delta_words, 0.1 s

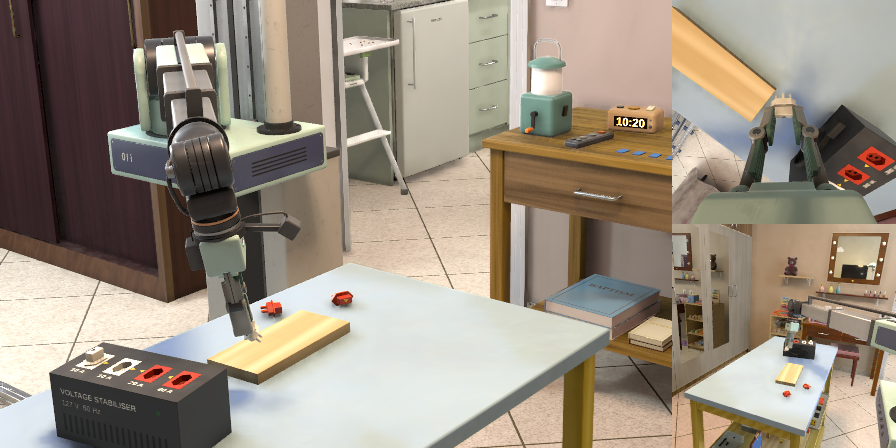R -150 572 1406, 15 98 12, 7 11 -99, 22. Base. Camera 686, -1 30 95, 100 4 0

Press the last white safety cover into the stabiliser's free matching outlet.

R left 49 up 29 near 35 tipaway 1 cw 10 tipleft 16 close 22 B500500500
